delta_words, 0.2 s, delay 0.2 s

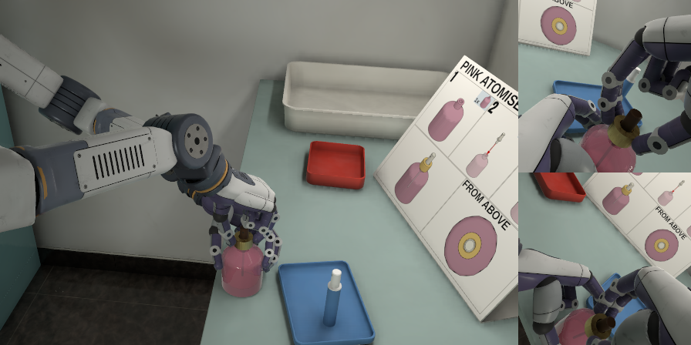R -3 548 678, 0 100 0, 89 0 45, 23, tips 16 28 124, 24 66 125, 6 67 125, -10 42 56, -22 42 51. L -2 601 677, 4 47 -88, -100 0 -4, 58, tips 16 -10 124, 24 -83 125, 6 -84 125, -10 -43 56, -22 -42 51. Camera 1449, 2 54 84, 100 -4 0

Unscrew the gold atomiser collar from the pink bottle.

R up 1 open 9t500495500i500505500m500505500r500499501l501499501 L down 1 near 1 tipaway 0 close 15t500475496i499513499m500512498r500500500l501501500
